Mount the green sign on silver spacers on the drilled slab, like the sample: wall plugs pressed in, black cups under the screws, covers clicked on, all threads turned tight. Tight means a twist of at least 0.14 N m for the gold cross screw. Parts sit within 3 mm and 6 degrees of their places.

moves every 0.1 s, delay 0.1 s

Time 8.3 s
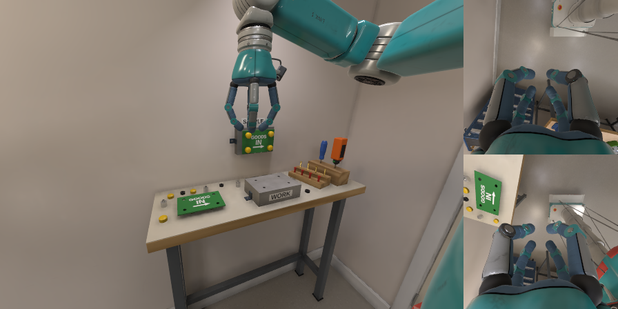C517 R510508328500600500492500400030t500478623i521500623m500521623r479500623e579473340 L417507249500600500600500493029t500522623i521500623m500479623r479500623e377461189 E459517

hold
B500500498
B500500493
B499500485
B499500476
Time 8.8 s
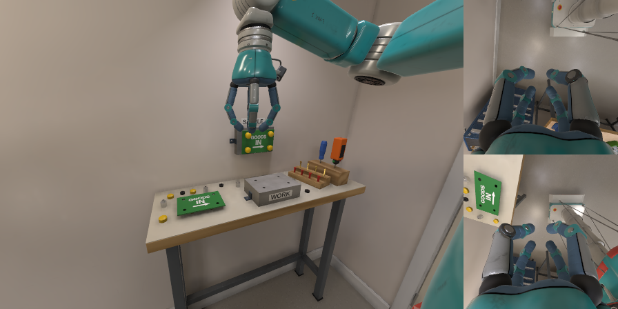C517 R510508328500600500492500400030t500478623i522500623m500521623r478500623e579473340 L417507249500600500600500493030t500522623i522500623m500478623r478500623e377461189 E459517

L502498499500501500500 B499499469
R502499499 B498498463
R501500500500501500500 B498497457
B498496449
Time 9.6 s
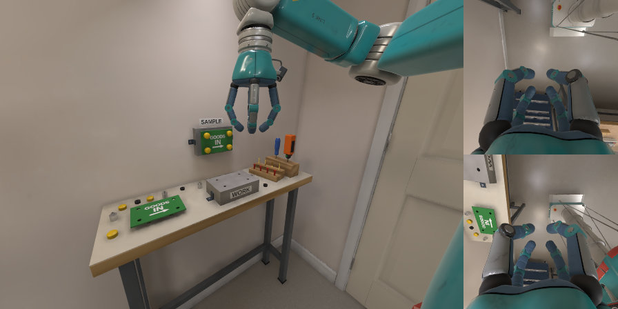C517 R510508328500600500492500400030t500478623i522500623m500521623r478500623e579473340 L417507249500600500600500492030t500522623i522500623m500478623r478500623e377461190 E459517

B496487425
B495485422
L501499500 B495482420
R501499500 B496480414
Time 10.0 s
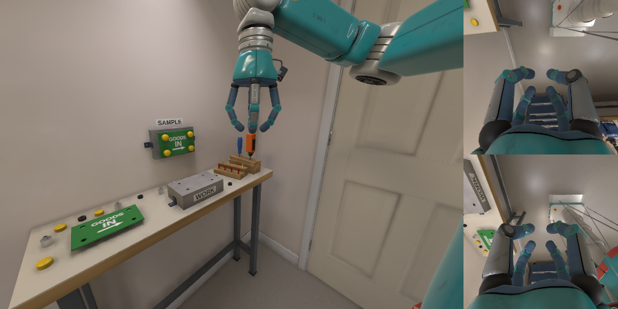C517 R511508328500600500492500400030t500478623i522500623m500521623r478500623e579473340 L417507249500600500600500492030t500522623i522500623m500478623r478500623e377461190 E459517

B496477413
B496475413
B498472412
B499470409
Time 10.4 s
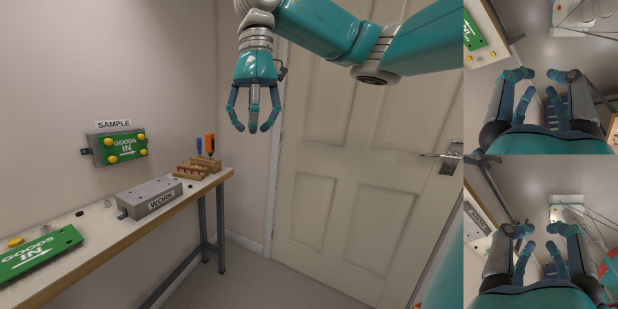C517 R511508328500600500492500400030t500478623i522500623m500521623r478500623e580473340 L417507249500600500600500492030t500522623i522500623m500478623r478500623e377461190 E459517

B501468413
B502466419
B503463430
B503460450
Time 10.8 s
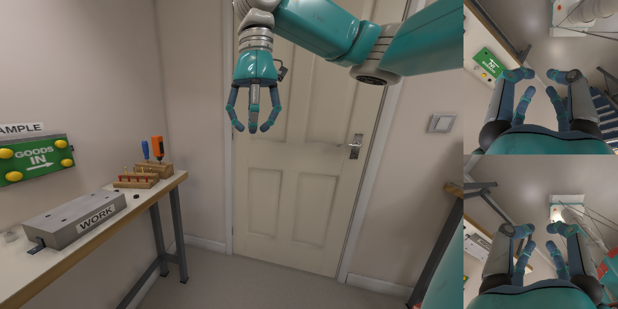C517 R511508328500600500491500400030t500478623i522500623m500521623r478500623e580473340 L417507249500600500600500492030t500522623i522500623m500478623r478500623e377461190 E459517

B502458456
B500457450
R501498500 B500455450
B500453452
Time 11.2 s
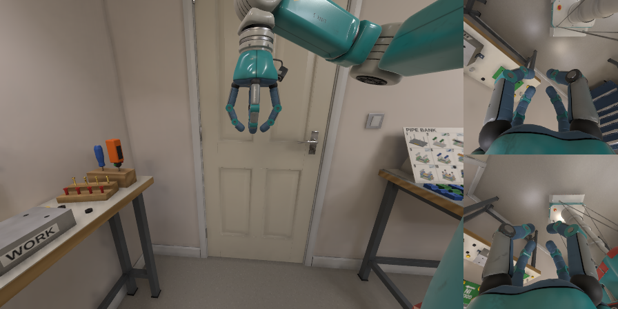C517 R511508328500600500492500400030t500478623i522500623m500521623r478500623e580473340 L417507249500600500600500492030t500522623i522500623m500478623r478500623e377461190 E459517

B501452459
B501450474
B501449487
R499499499 B500448494
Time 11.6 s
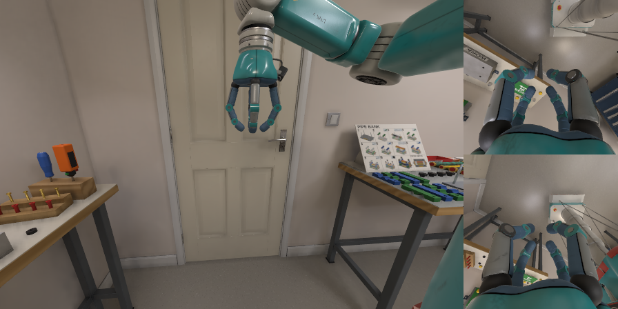C517 R511508328500600500491500400030t500478623i522500623m500521623r478500623e580473340 L417507249500600500600500492030t500522623i522500623m500478623r478500623e377461190 E459517

L501498497 B499447494
B500447495
B505447491
B516446495
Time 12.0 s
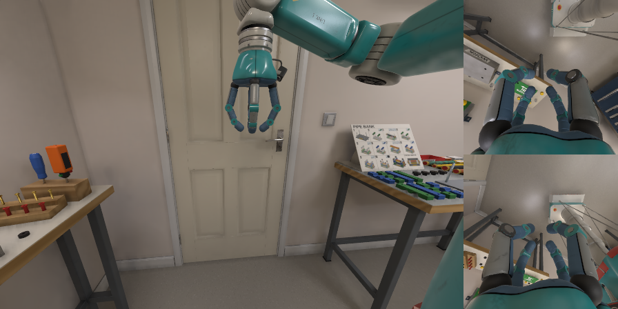C517 R510508328500600500492500400030t500478623i522500623m500521623r478500623e579473340 L417507249500600500600500492030t500522623i522500623m500478623r478500623e377461190 E459517

B527447497
B537448493
B545448487
B553447482
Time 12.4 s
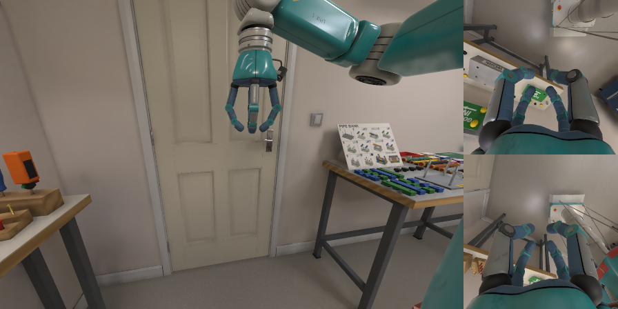C517 R510508329500600500492500400030t500478623i522500623m500521623r478500623e579473340 L417507249500600500600500492030t500522623i522500623m500478623r478500623e377461190 E459517

B559447477
B564447473
B566447471
B567447473
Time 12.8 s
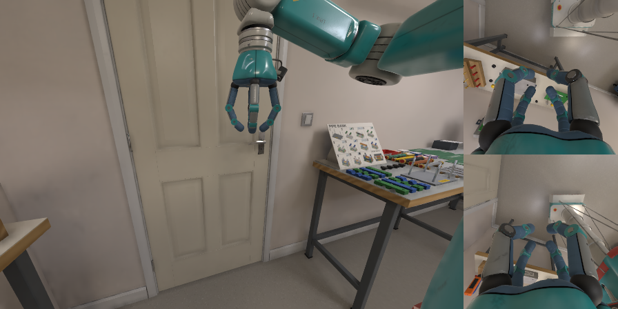C517 R510508329500600500492500400030t500478623i522500623m500521623r478500623e579473340 L417507249500600500600500492030t500522623i522500623m500478623r478500623e377461190 E459517

L501499501 B565446476
B561446478
B555445482
B548444488
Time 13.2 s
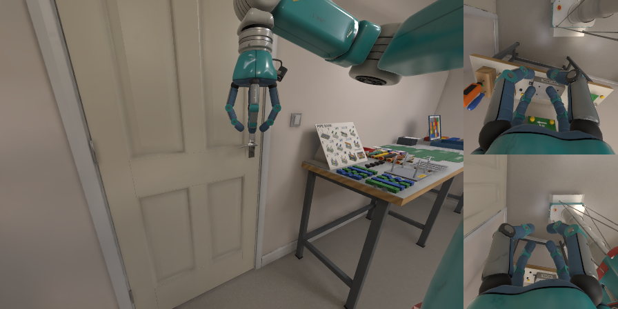C517 R511508329500600500492500400030t500478623i522500623m500521623r478500623e580473340 L417508249500600500600500492030t500522623i522500623m500478623r478500623e377461190 E459517

B539444495
B528443503
B517442510
hold
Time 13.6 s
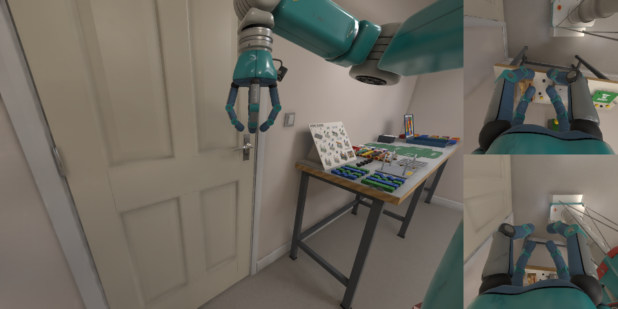C517 R511508328500600500492500400030t500478623i522500623m500521623r478500623e580473340 L417508249500600500600500492030t500522623i522500623m500478623r478500623e376461191 E459517

L502498496 B499441525
R500498497500499500500 L501498496500499500500 B497442522
B497444511
L500499502500500500500 B499444523
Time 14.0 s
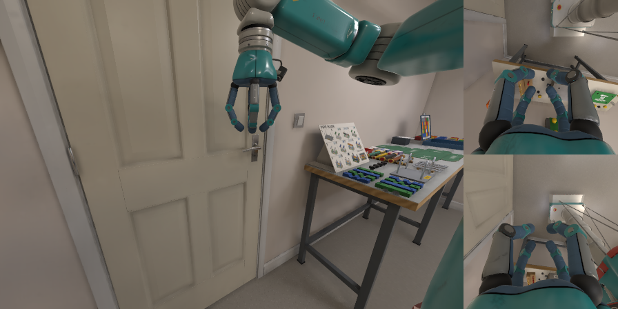C517 R510508329500600500492500400030t500478623i522500623m500521623r478500623e579473341 L417507249500600500600500492030t500522623i522500623m500478623r478500623e377461190 E459517

B500444539
B500445557
R499498497 B500446564
B500449554
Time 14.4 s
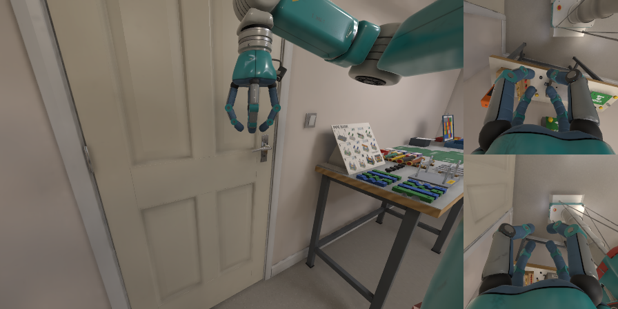C517 R510508329500600500492500400030t500478623i522500623m500521623r478500623e575473342 L417507249500600500600500492030t500522623i522500623m500478623r478500623e378461185 E459517

B502451559
R500500501 B503452577
L499499498 B504454590
B504457591
